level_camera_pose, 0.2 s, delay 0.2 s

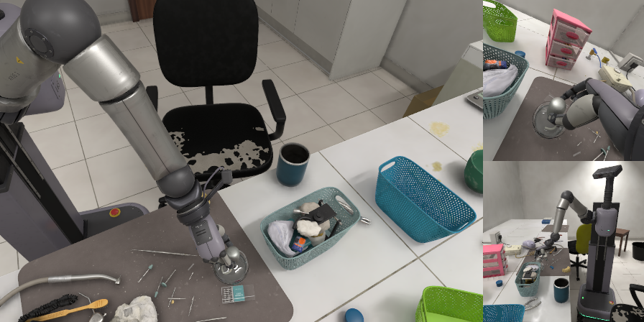R 3 615 292, 44 90 10, 20 1 -98, 18, tips 13 18 104, 13 60 105, 6 37 53, -9 36 47. Camera 703, 3 74 67, 100 -4 0
R501654323544590510520501402018t500500500i500500500m500500500r500500500

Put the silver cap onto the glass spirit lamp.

R500655323557581513521501402003t501514497i502486496
